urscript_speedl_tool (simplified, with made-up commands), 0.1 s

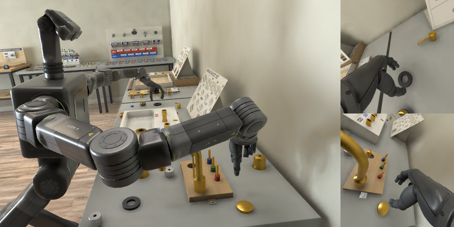R 175 398 639, 0 100 1, 23 -1 97, 54, tips 15 12 124, 24 81 125, 6 81 125, -10 40 66, -21 39 60. L -125 468 1690, 1 100 0, -88 1 -47, 65, tips 15 -7 125, 24 -86 126, 6 -86 126, -10 -40 66, -21 -39 60. Base. Camera 519, -2 33 94, 100 6 0

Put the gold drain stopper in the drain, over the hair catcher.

right: speedl(in_tool([-0.080, -0.108, 0.131, 0.03, 0.02, 0.16]), a=5)
right: rq_move(113)
right: set_thumb([0.000, 0.000, 0.000])
right: set_index([0.000, 0.000, 0.000])
right: set_middle([0.000, 0.000, 0.000])
right: set_ring([0.000, 0.000, 0.000])
right: set_little([0.000, 0.000, 0.000])
left: speedl(in_tool([0.000, 0.000, 0.000, 0.00, 0.00, 0.00]), a=5)
left: rq_move(84)
left: set_thumb([0.000, 0.000, 0.000])
left: set_index([0.000, 0.000, 0.000])
left: set_middle([0.000, 0.000, 0.000])
left: set_ring([0.000, 0.000, 0.000])
left: set_little([0.000, 0.000, 0.000])
set_base([0.000, 0.000, 0.00])
